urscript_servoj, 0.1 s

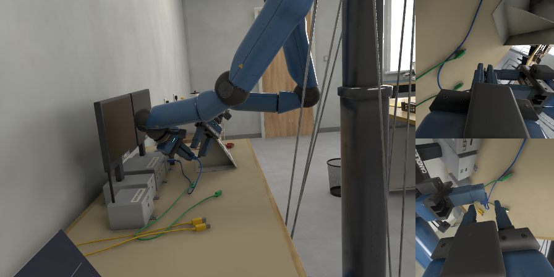R joints 8 -19 116 41 -77 32, 408 -121 140, 41 58 -70, -50 -50 -71, 44. L joints -25 31 50 42 -98 -20, 447 -119 119, -50 -50 -71, -50 -50 71, 10. Torso joints 746. Base. Camera 309 1036 411, 5 -98 -20, -100 -4 -9
servoj([0.1444, -0.3255, 2.0205, 0.7095, -1.3352, 0.5515]) # right
rq_move(137) # right
servoj([-0.4357, 0.5463, 0.8810, 0.7365, -1.7136, -0.3551]) # left
rq_move(229) # left
set_torso([0.746])
set_base([0.000, 0.000, 0.0000])

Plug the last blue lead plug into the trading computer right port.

servoj([0.0904, -0.3049, 1.9553, 0.7000, -1.2665, 0.5644]) # right
servoj([-0.4355, 0.5467, 0.8802, 0.7366, -1.7136, -0.3557]) # left
rq_move(255) # left
set_base([0.000, 0.000, 0.0001])
